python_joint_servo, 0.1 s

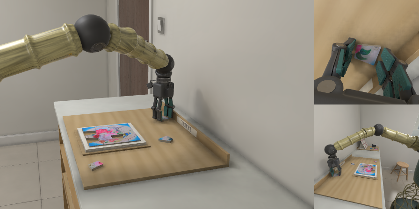R joints 110 3 47 61 -50 -68 -68, 925 59 838, 0 0 -100, 94 33 0, 54. Torso joints 531. Camera 365 -1326 1342, 34 89 -29, 94 -35 2
arm.servo_j([1.914, 0.052, 0.827, 1.059, -0.864, -1.183, -1.184])
arm.gripper.move(0.054)
torso.move(0.531)

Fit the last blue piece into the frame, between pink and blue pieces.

arm.servo_j([1.911, 0.051, 0.825, 1.059, -0.865, -1.178, -1.183])
